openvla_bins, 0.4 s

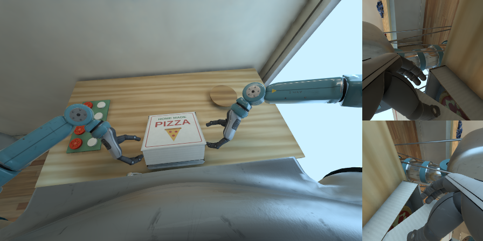R 123 58 533, -69 24 68, -5 92 -38, 67, tips 8 7 124, 21 89 125, 4 89 125. L -175 111 506, 68 13 73, -17 -93 32, 56, tips 15 -12 124, 21 -82 125, 4 -83 125. Base. Camera 1416, 0 -47 -88

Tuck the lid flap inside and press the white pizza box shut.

133 82 119 102 161 168 184 130 128 128 128 128 128 128 128 128 134 130 77 130 131 133 114 128 129 128 128 130 128 128 130 128 128 128 128
